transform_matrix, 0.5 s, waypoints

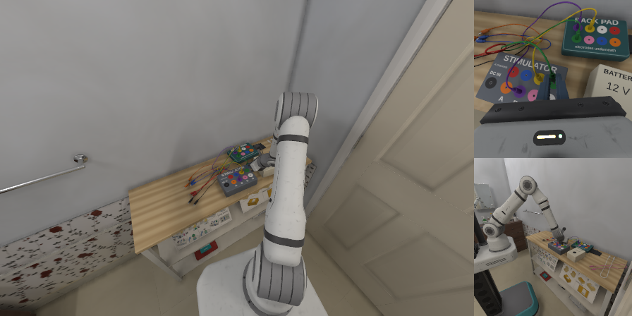R 613 -149 106, 61 34 -71, 49 -87 0, 11. Base. Head -18 43. Camera 2 124 793, 69 -23 -68, -31 -95 0
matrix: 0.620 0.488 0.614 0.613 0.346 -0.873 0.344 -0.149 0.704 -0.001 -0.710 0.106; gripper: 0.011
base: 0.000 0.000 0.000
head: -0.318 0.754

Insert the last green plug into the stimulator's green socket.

matrix: 0.620 0.488 0.614 0.611 0.345 -0.873 0.345 -0.149 0.704 -0.002 -0.710 0.086; gripper: 0.000
